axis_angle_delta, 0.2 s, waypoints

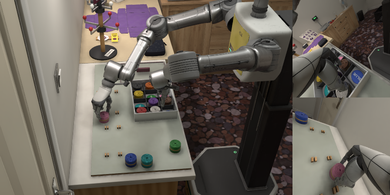R 769 36 53, 0 0 -100, 69 72 0, 30, tips 13 17 134, 16 79 135, 7 47 75, -11 43 67. L 456 6 96, 0 0 -100, 32 95 0, 40, tips 12 -11 134, 16 -89 136, 7 -47 79, -11 -43 71. Base. Camera 698 1384 1217, -8 -78 -62, -99 10 0

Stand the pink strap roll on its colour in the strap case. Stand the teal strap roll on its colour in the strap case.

right position: 0.0 0.0 1.5; rotation: 0.79 -0.56 -0.25 0.1; gripper: 1.5; thumb: 0.1 1.8 -0.3; index: 0.2 -1.7 -0.4; middle: 0.0 0.0 -0.2; ring: 0.0 0.0 -0.3
left position: 1.9 5.0 0.0; rotation: 0.02 0.01 1.00 9.5; gripper: 3.9; thumb: 0.0 0.0 0.0; index: 0.0 -0.1 0.0; middle: 0.0 0.0 0.0; ring: 0.0 0.0 0.1
base: 0.0 0.0 0.0
